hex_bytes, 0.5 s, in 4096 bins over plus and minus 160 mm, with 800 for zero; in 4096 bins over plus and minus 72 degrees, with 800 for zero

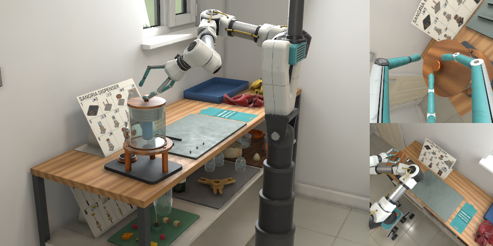R -157 500 1860, -71 61 35, 55 79 -26, 55, tips 0 -35 199, 29 17 200, -29 16 200. Base. Camera 846, 0 32 95, 100 1 0

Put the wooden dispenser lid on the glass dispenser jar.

8066EA447800800800B08800800800800800800800800800800800800
